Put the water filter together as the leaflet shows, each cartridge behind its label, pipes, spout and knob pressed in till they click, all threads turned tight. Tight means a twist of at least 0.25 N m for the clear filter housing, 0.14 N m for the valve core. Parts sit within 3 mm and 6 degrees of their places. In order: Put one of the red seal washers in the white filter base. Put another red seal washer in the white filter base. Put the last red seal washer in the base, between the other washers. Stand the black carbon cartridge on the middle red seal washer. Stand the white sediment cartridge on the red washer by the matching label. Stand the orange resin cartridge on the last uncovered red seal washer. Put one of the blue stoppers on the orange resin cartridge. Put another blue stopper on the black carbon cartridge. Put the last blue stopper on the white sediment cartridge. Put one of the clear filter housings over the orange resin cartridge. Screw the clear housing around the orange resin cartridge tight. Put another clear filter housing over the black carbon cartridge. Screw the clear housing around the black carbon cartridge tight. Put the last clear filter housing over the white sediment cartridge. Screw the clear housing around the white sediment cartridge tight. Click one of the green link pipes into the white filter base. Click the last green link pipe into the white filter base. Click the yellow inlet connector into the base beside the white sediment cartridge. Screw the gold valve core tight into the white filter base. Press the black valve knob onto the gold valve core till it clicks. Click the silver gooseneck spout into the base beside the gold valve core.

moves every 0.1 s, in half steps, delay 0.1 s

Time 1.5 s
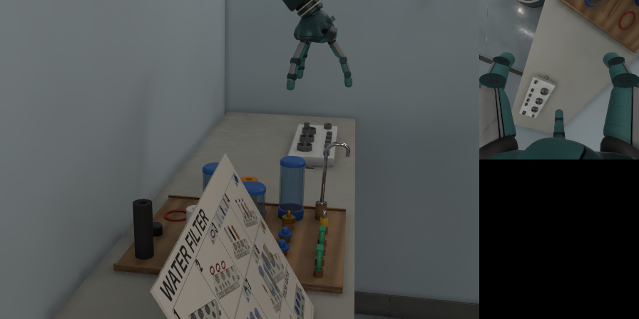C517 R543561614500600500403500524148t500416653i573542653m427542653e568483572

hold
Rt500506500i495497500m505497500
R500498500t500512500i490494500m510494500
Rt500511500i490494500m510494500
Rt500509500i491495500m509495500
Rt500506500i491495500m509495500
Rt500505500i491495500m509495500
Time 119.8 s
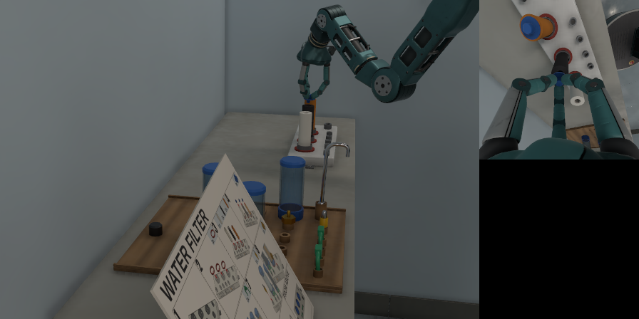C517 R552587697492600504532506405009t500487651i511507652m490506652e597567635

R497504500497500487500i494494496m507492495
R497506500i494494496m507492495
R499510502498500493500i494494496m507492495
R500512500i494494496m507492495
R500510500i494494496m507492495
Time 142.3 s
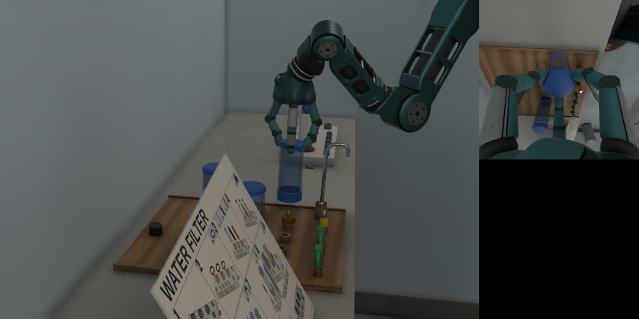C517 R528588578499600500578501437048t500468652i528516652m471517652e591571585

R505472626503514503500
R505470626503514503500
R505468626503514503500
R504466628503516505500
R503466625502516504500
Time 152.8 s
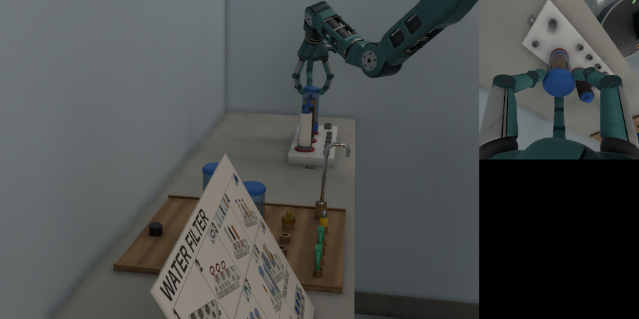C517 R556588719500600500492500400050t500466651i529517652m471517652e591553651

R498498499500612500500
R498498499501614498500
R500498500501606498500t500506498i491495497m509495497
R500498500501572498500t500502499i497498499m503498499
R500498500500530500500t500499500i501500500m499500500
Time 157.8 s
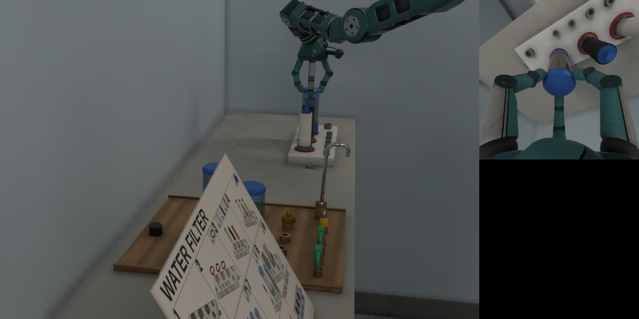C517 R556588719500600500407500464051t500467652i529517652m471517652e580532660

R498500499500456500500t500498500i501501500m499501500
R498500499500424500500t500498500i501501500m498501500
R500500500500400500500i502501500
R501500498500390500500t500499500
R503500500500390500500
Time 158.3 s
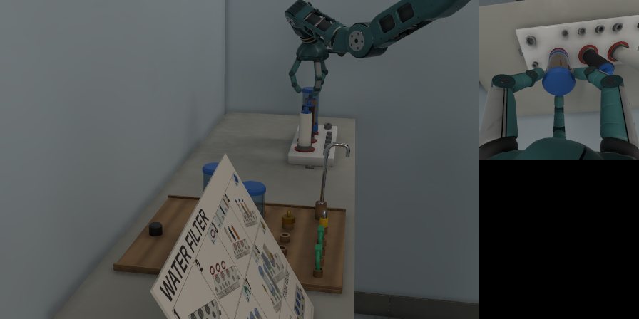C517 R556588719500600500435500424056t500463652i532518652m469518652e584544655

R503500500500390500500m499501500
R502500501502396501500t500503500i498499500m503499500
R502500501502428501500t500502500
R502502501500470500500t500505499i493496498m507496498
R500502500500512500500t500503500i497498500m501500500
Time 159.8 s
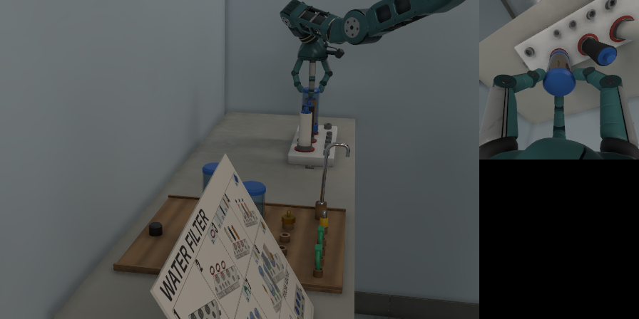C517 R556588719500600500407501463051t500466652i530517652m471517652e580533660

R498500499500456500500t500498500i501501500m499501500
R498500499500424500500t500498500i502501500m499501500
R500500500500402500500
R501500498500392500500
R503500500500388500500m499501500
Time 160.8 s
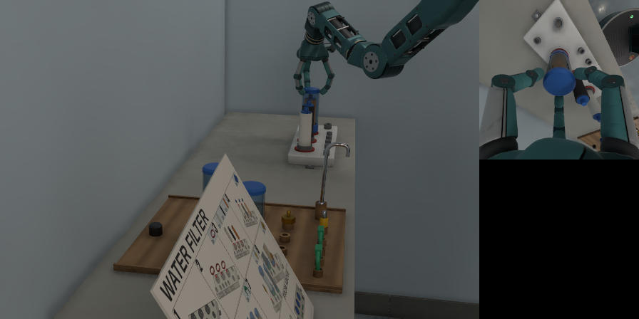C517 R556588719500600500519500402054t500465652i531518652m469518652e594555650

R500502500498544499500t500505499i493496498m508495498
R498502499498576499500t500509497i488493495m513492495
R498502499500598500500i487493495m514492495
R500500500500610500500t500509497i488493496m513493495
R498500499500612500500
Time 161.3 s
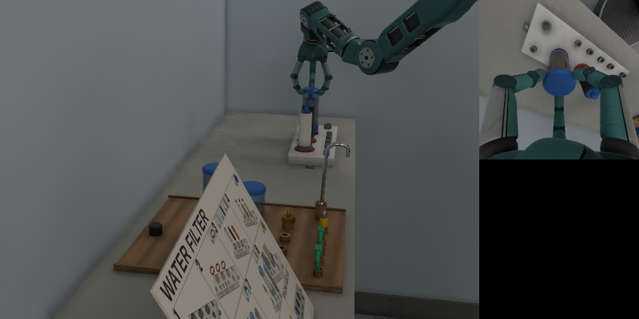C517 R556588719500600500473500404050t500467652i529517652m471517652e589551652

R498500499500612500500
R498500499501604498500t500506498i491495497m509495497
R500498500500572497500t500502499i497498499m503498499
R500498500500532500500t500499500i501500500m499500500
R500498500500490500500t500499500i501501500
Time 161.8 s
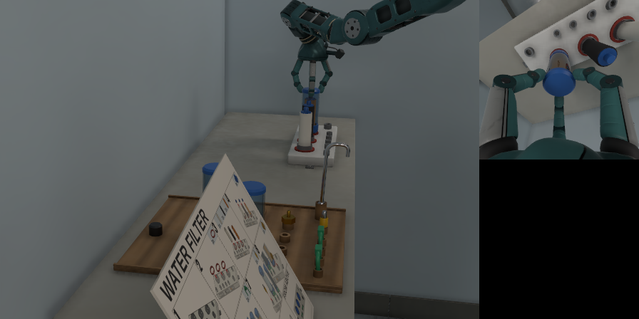C517 R556588719500600500407501462051t500466652i529517652m471517652e580533660

R500500500500456500500t500498500i501501500m499501500
R498500499500424500500i501501500m499501500
R498500499500400500500
R501500498500390500500
R503500500500388500500
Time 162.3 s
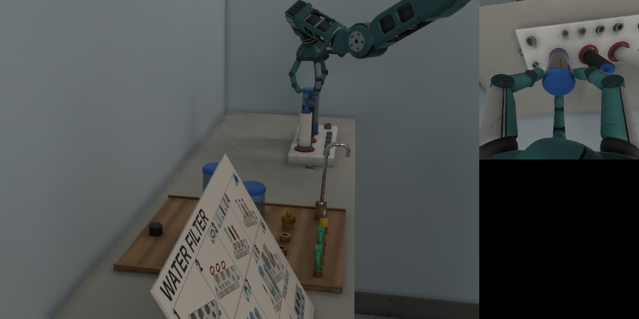C517 R556588719500600500435500424056t500463652i532518652m469518652e584544655

R503500500500388500500
R502500501500396500500t500501501i499499501m502499501
R502500501502430501500t500503501i497498501m503498501
R502502501502470501500t500504500m503498500
R500502500500512500500i495497498m505497498
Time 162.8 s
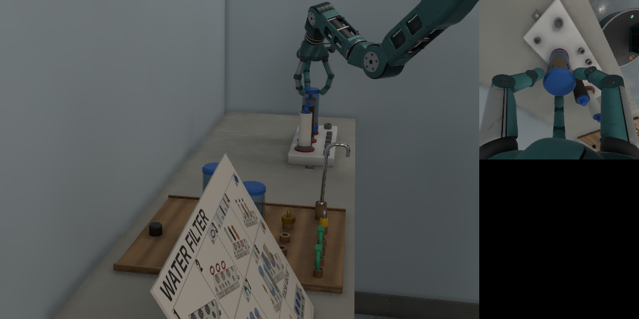C517 R556588719500600500519500402054t500464652i531518653m470517653e594555650

R500502500498544499500t500507498i490494496m510494496
R498502499498576499500t500510497i486492495m514492495
R498500499500598500500
R500500500500610500500
R500500500500612500500
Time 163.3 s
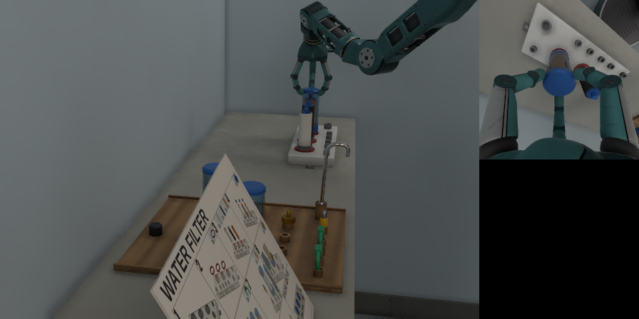C517 R556588719500600500473500404050t500466652i529517652m472516652e589551652

R498500499500612500500i488493496
R498500499500604500500t500507498i491495497m510494497
R500498500500572497500t500502499i497498499m503498499
R501498498498532499500t500499500i501500500m499500500
R501498498500490500500t500499500m499501500
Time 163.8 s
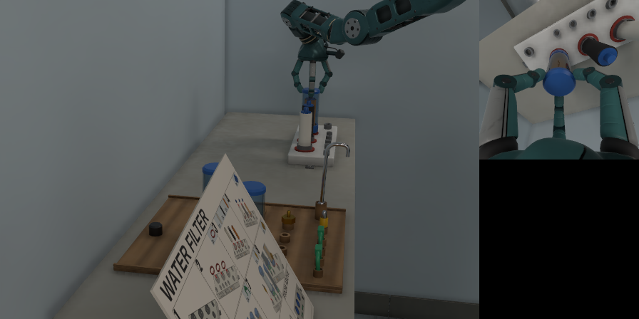C517 R556589719500600500407500463051t500466652i530517652m471517652e580533660

R500500500500456500500t500498500i501501500m499501500
R498500499500424500500t500498500i502501500m498501500
R498500499500400500500t500498500
R501500498500390500500
R503500500500388500500
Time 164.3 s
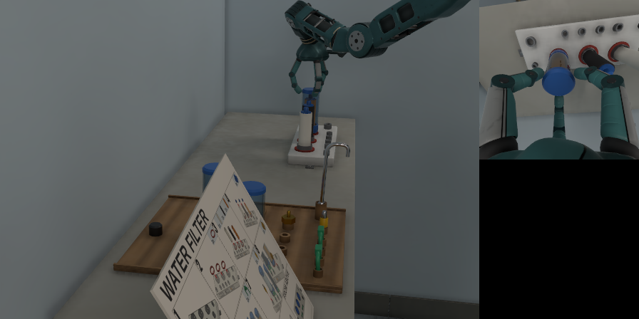C517 R556588719500600500434500425057t500463652i532519652m469518652e584544655

R503500500500388500500m499501500
R502500501502396501500t500502500i498499500m502499500
R502500501502430501500t500504500i496498500m504498500
R502502501500470500500t500504500
R500502500500510500500i497498499m504498499
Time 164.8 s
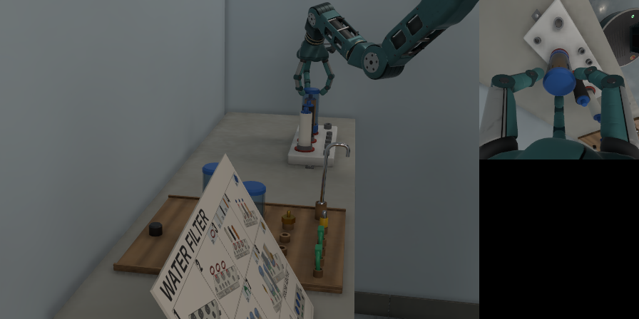C517 R556588719500600500519500402055t500464652i531518652m469518652e594555650

R500502500500544500500t500505498i492495497m509495497
R500502500500576500500t500509497i487492496m514492495
R500500500498598499500t500509497i487493496
R500500500500610500500
R498500499500612500500
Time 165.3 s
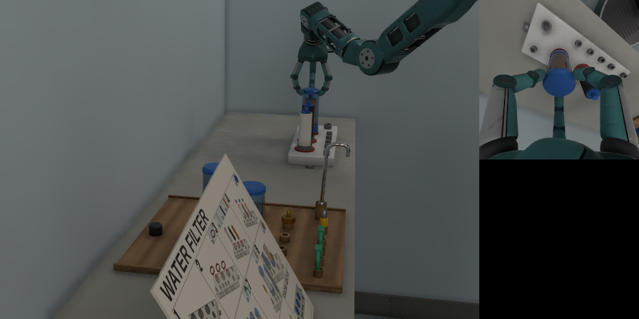C517 R556589719500600500473500404050t500466652i529517652m471517652e589551652

R498500499500612500500
R500498500500604500500
R500498500501566498500
hold
R501498498500504500500
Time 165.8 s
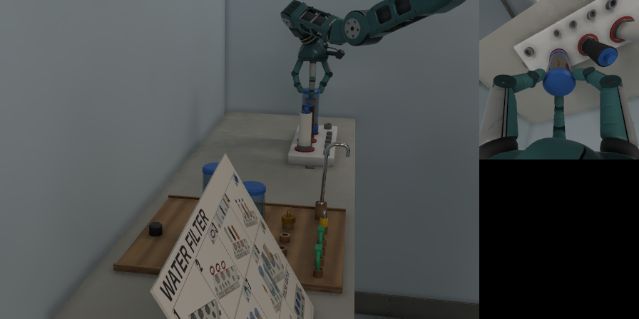C517 R556589719500600500408500461050t500467652i529517652m471517652e581534660

hold
R500498500t500507498i491495497m510494497
R500498500500504500500t500502499i497498499m503498499
R500498500500506500500t500499500i501500500m499500500
R500498500500486500500t500499500m499501500
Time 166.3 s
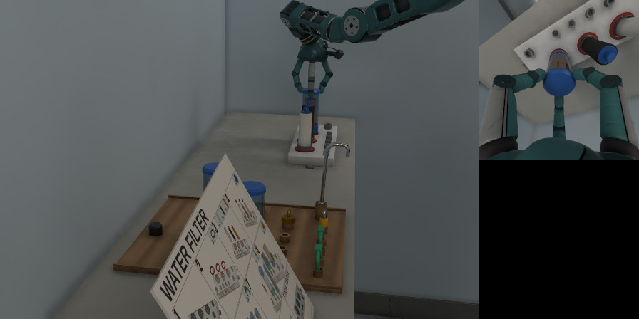C517 R556589719500600500407500464051t500466652i530517652m471517652e580532660

R498500499500458500500t500498500i501501500m499501500
R498500499500424500500t500498500i501501500m499501500
R498500499500400500500
R501500498500390500500
R503500500500390500500
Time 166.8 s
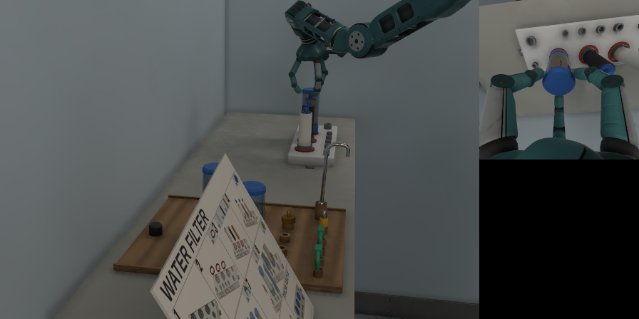C517 R556589719500600500435500424056t500463652i532518652m469518652e584544655

R503500500500390500500m499501500
R503502500500396500500t500501500i498499500m502499500
R502502501502428501500t500504500i497498500m503498500
R502500501502468501500
R500500500500510500500t500499501i499500500m501499500
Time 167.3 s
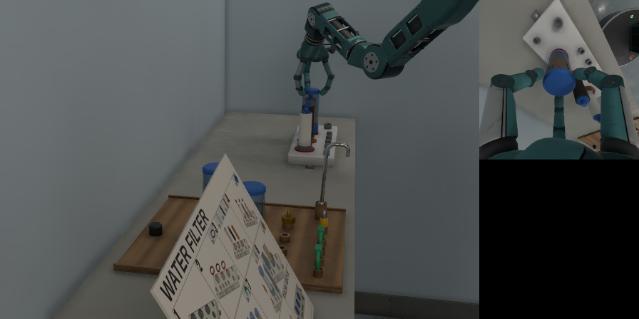C517 R556589719500600500519500402054t500464652i531518652m470518652e594555650

R500502500500544500500t500502499i494497498m506497498
R498500499500576500500t500507498i489494497m511493496
R498500499500600500500t500510497i486492496m514492495
R500500500500610500500i488493496
R500498500500612500500
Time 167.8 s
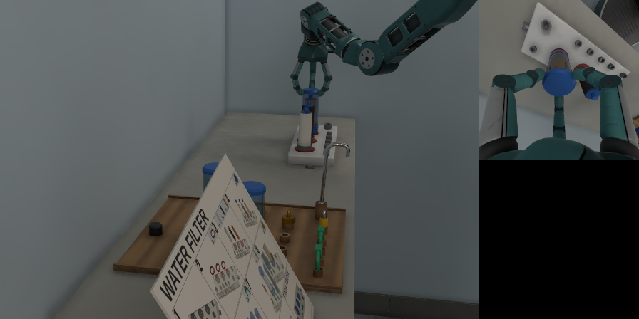C517 R556589719500600500473500404051t500465652i529517652m471516652e589551651

R499498502498612499500
R499498502498606499500t500507498i491495497m509494497
R500498500501572498500t500502499i497498499m503498499
R500498500501530498500t500499500i501500500m499500500
R500498500500488500500m499501500
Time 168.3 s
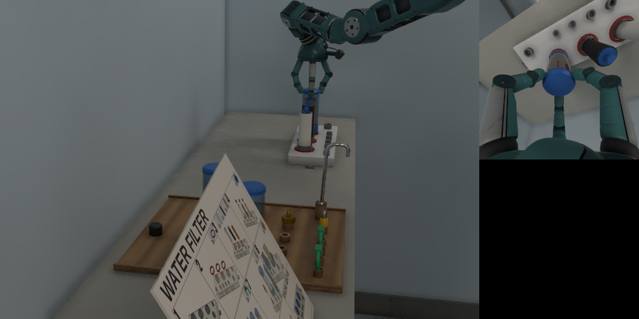C517 R556589719500600500407500463051t500465652i529517652m471517652e580533660

R500498500500456500500t500498500i501501500m498501500
R501500498500424500500
R501502498500402500500
R501502498500390500500t500501500
R500500500500388500500t500500501i501501500m498501500
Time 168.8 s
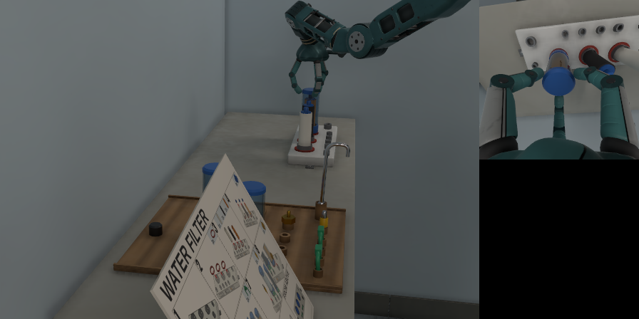C517 R556589719500600500434500425056t500463652i531518652m469518652e584544655

R502500501500388500500t500500501
R503500500500396500500t500502500m502499500
R503500500502430501500i498499500m502499500
R502502501502470501500t500506498i492496498m508496498
R500502500500510500500t500503500i497498500m502499500
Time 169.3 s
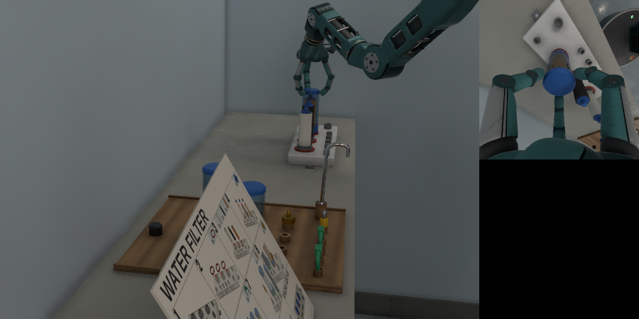C517 R556589719500600500519500402055t500464652i532518652m469518652e594555650

R500500500498544499500t500503499i497498499m504498499
R500500500498576499500t500506499i492495498m509495498
R498502499500600500500t500510497i487492496m514492495
R498500499500610500500
R498500499500612500500
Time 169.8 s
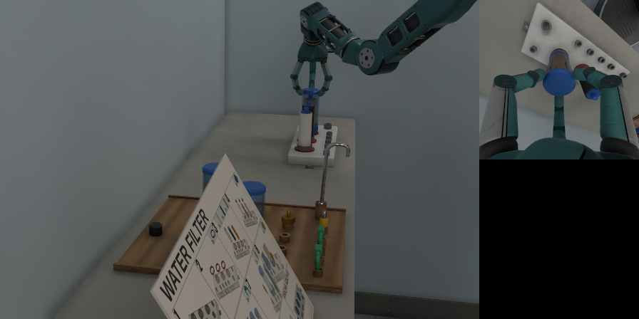C517 R556589719500600500473500404051t500467652i529517652m471517652e589551651

R498500499500612500500
R498500499500604500500t500507498i491495497m509495497
R500498500500570500500t500502499i497498499m503498499
R500498500500530500500t500499500i501500500m499500500
R500498500500490500500t500499500i501501500
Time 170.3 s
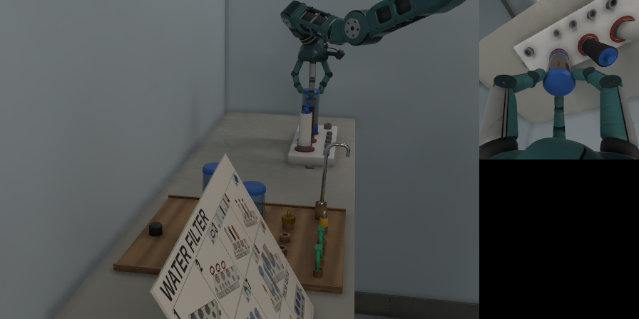C517 R556589719500600500407500462051t500466652i530517652m471517652e581533660

R498500499500458500500t500498500i501501500m499501500
R498500499500424500500t500498500i501501500m498501500
R498500499500400500500
R501500498500390500500
R503500500500388500500
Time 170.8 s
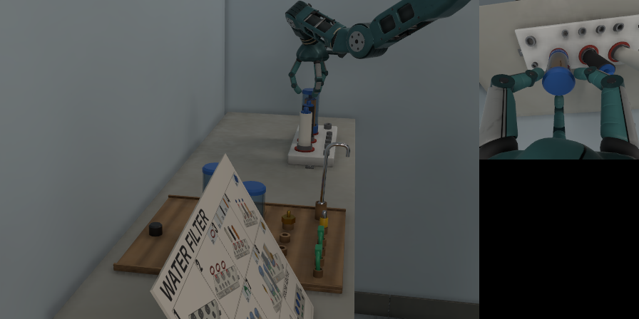C517 R556589719500600500434500424057t500463652i532518652m468518652e584544655

R503500500500388500500
R502500501503396500500t500502500i498499500m502499500
R502502501503430500500t500504500i497498500m504498500
R502502501500470500500t500501500i500500501m501500500
R500500500499510502500t500502499i496498499m503498499
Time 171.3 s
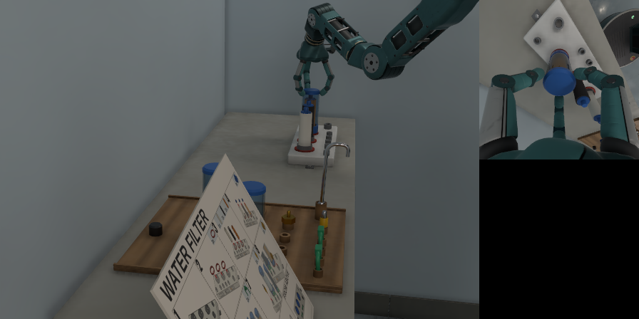C517 R556589719500600501519501402054t500465652i531518652m469518652e594555650

R500502500500544500500t500506498i490494497m508495497
R498502499500576500500t500510497i486492495m513493496
R498500499500600500500i488493496
R500500500500610500500
R500500500498612499500
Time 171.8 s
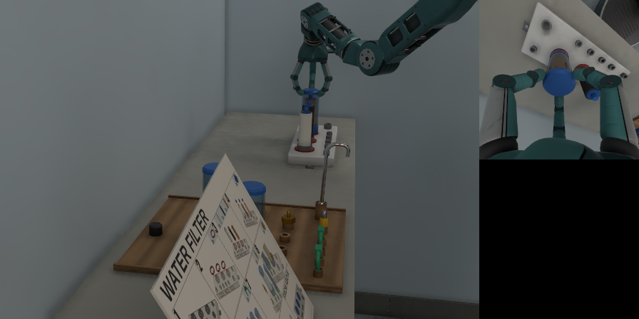C517 R556589719499600500473500404050t500466651i529517652m471517651e589551651

R500500500498608499500
R498500499500600500500t500507498i490494497m509495497
R500498500501572498500t500503499i496498499m504498499
R500498500500536500500t500499500i501500500m499500500
R500498500500496500500
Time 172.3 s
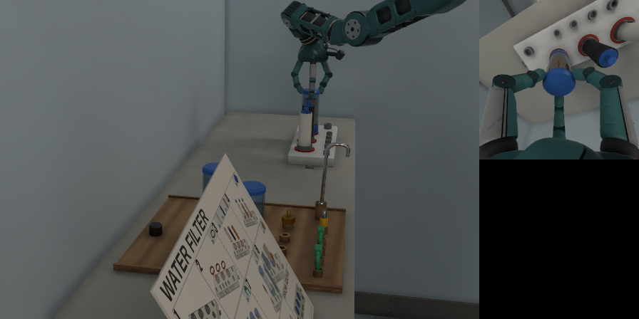C517 R556589719500600500408500462051t500466651i529517652m471517652e581533660

R500498500500464500500t500498500i501501500m499501500
R498500499500430500500
R500500500500404500500
R501500498500392500500
R503500500500390500500
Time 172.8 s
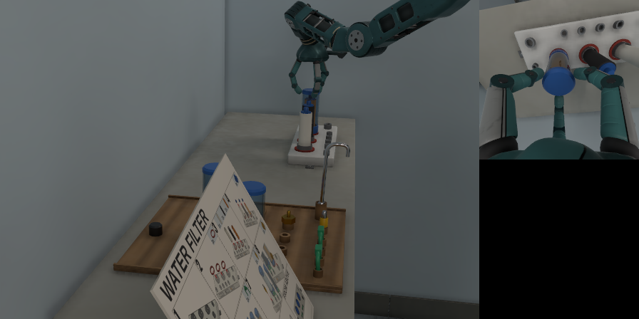C517 R556589719500600500432500427055t500463652i531518652m470518652e584543655

R501502498500388500500t500501500
R502500501500390500500t500500501m500500501
R502500501503420500500t500503501i497498500m502499501
R502500501502462501500i500500501
R500502500500504500500t500502499i497498499m503498499
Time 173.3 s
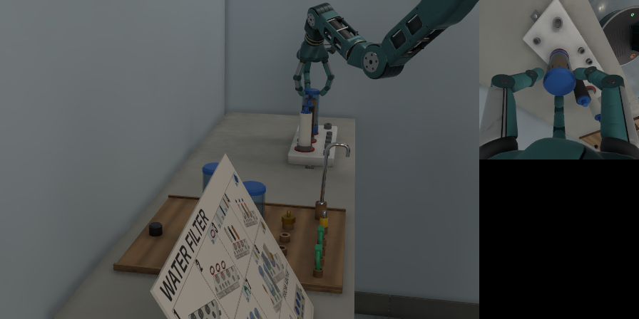C517 R556589719500600500518500402055t500464652i531518652m469518653e594555650

R500502500500538500500t500505498i492495497m508495497
R501502498500570500500t500509497i486492495m514492495
R500500500498596499500
R500500500498608499500
R498500499500610500500
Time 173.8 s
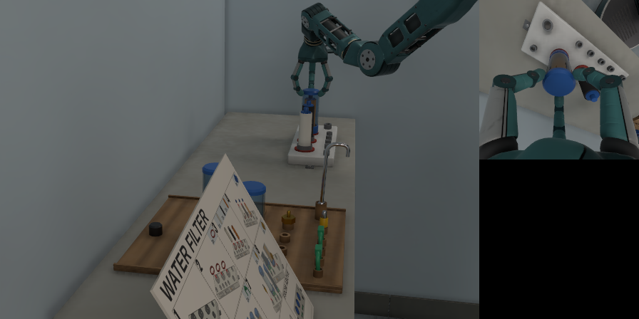C517 R556589719500600500476500403050t500466652i529517652m471517652e589552651

R500500500500608500500
R498500499500604500500
R500498500501576498500
R500498500500536500500
hold
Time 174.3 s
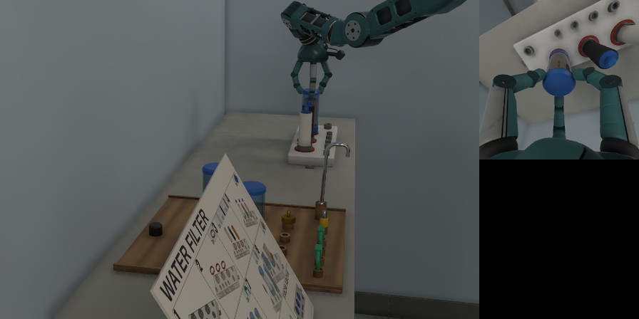C517 R556589719500600500409500459050t500466652i529517652m471517652e581534659

hold
hold
hold
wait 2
R500498500500506500500t500506498i492495497m509495497
Rt500502499i498499499m503498499
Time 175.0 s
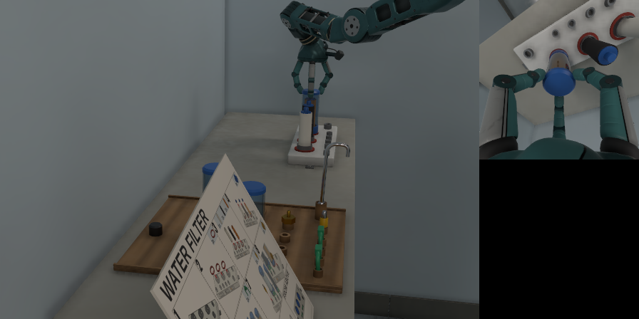C517 R556589719500600500407500463050t500466652i529517652m471517652e581533660

R498498499500486500500t500499500i501500500m499500500
R498498499500458500500t500499500i501501500m499501500
R498498499500424500500t500498500i501501500m498501500
R501498498500400500500
R501500498500390500500
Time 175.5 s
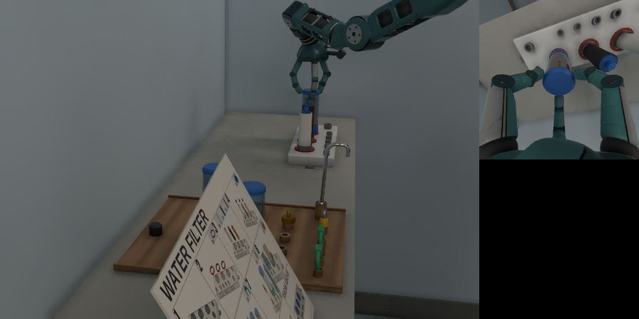C517 R556589719500600500421500439055t500464652i531518652m470518652e583540657

R503502500500390500500
R503502500500390500500
R503500500502396501500t500501501i499499501m502499501
R502500501503428500500t500503501i497498501m503498501
R502500501501470498500t500504500m503498500
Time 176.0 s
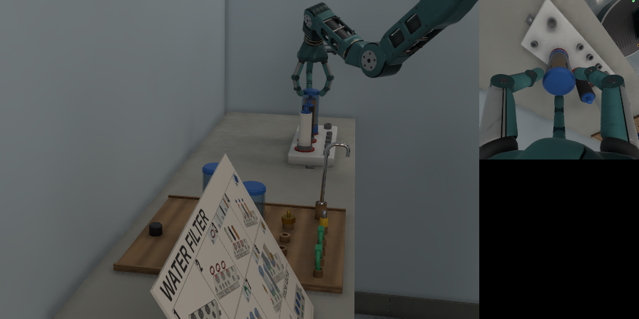C517 R556589719500600500509500400056t500463652i531518652m469518652e593555650

R500502500500510500500i496497499m505497498
R500502500499544502500t500508498i489494496m512493496
R498502499499576502500t500513496i482490493m518490493
R498500499500600500500t500514496i482490493m518490493
R500500500498610499500
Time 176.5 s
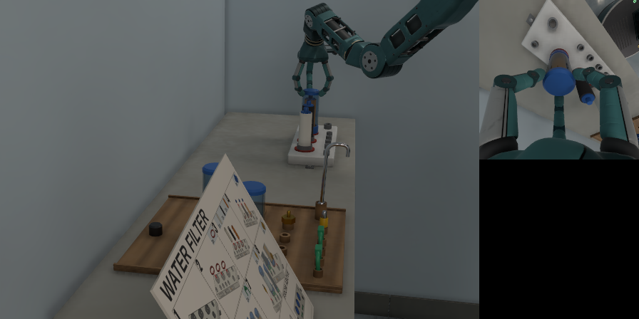C517 R556589719499600500492500400050t500466652i529517652m472516652e591553651

R500500500498610499500t500513496i484490494
R498500499500608500500t500512496i484491494m515491494
R498498499500602500500t500509497i487493495m513493495
R500498500500572500500t500504499i495497499m505497499
R500498500500536500500t500501500i501500500m499500500
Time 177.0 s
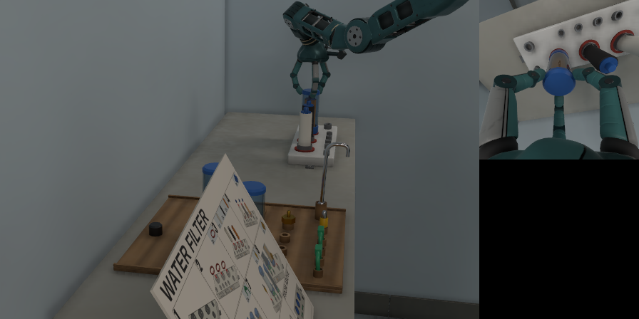C517 R556589719500600500412500452050t500466652i529517652m472516652e582537658

R500498500500496500500t500499500
R500500500500464500500t500498500i501501500m499501500
R498500499500432500500t500498500i502501500m499501500
R500500497500406500500t500498500i502501500m498501500
R501500498500392500500
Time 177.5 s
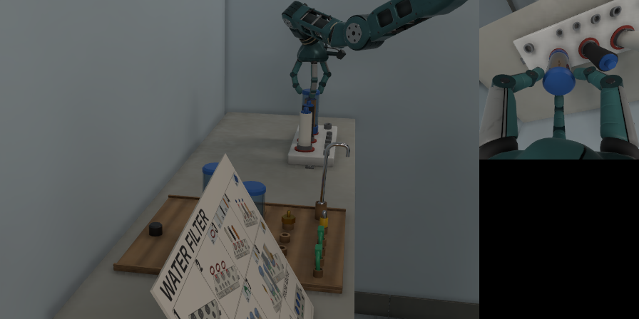C517 R556589719500600500419500442055t500463653i531518653m470517653e582539657

R503500500500388500500
R502500501500388500500m498501500
R502500501501392498500t500502500i498499500m502499500
R502500501503422500500t500501500
R503500500502462501500t500506499i493496498m508495498
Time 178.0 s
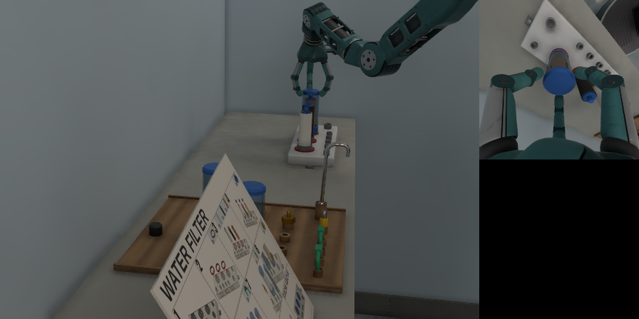C517 R556589719500600500506500400058t500462653i532519653m468519653e592554650

R500500500499504502500t500511497i486492495m514492495
R500502500500536500500t500515496i481489493m519489493
R500500500500570500500t500513496m518490493
R500500500500596500500
R502500501498610499500
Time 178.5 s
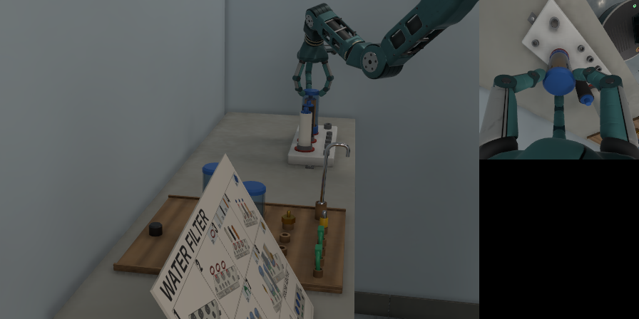C517 R556589719500600500497500400049t500466652i529517652m473516652e592554650

R500500500500614500500
R500500500500614500500m516491494
R500500500500610500500
R501498498500580500500
R503498500501540498500
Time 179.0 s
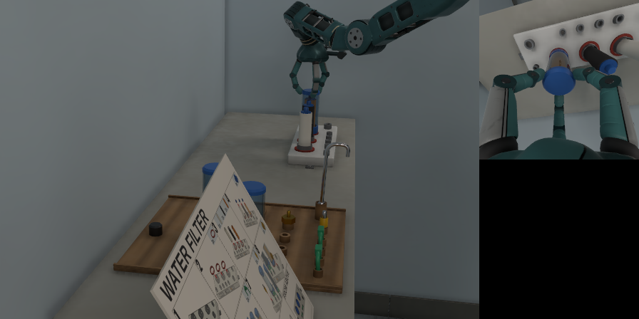C517 R556589719499600500415499447050t500465652i529517652m473516652e582538658

hold
hold
Rt500513496i484491494m515491494
Rt500506498i492495497m508496497
Rt500499500i500500501m500500501
Ri501500500m499500500
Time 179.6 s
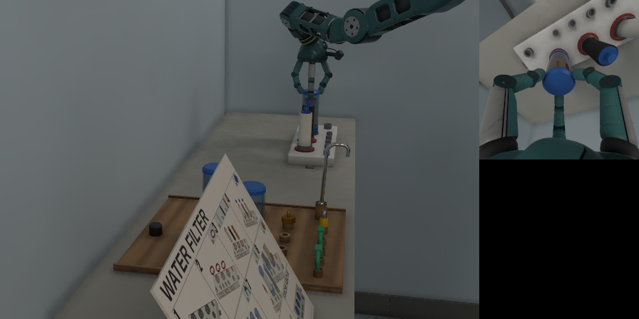C517 R556589719500600500408500461050t500466652i529517652m472516652e580533660

Rt500498500i501501500m499501500
Rt500498500i501501499m499501499
Rt500497500i502501500m498501500
Rt500498500i502501500m498501500
hold
Rm497501500
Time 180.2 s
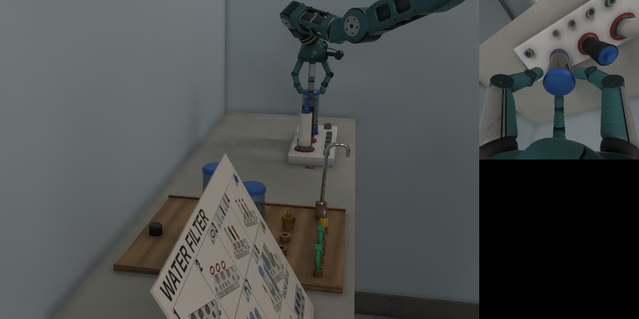C517 R556589719500600500407500463059t500461652i533519652m468518652e580533660

Ri501501500
hold
Rt500499500
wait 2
R500486500
R497474497500498500500
R483464486500488500500
R465462471500474497500t500499500i501501500m499501500
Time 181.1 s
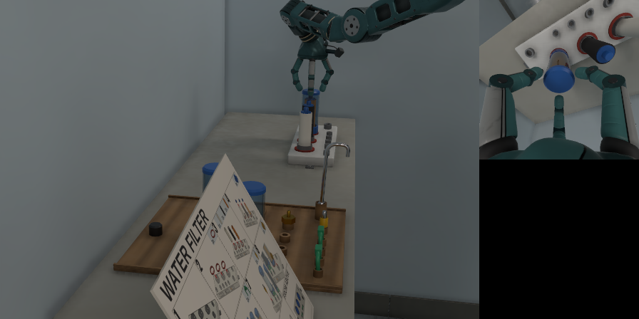C517 R556586719500600500407500462061t500461652i533519652m466520652e580533660

R442472447501460496500
R428486427501448496500
R425496409500442497500
R429502397500442497500
R438510389500448500500
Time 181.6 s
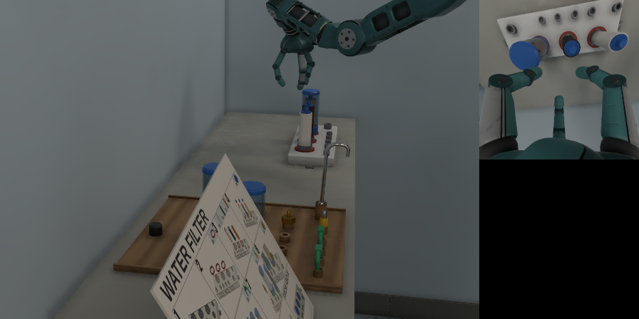C517 R541580703503600501429503430063t500460652i534520652m465520652e574541648

R447514386502452501500
R453516384500456503500
R458516382499460502500
R459514380499462502500
R459510380499460502500
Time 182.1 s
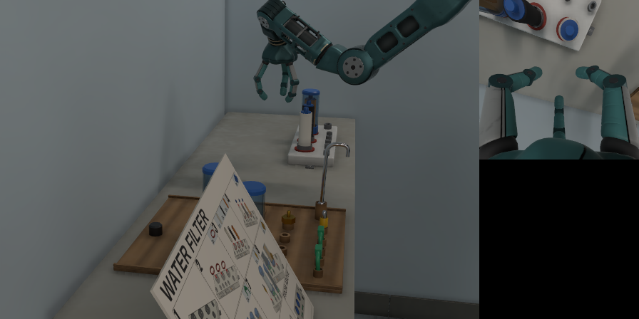C517 R527584673501600503465503406063t500460652i534520652m465520652e573555627

R459506380498460499500
R459504380498460499500
R459504380498458499500
R458502382498458499500
R456500381498460499500
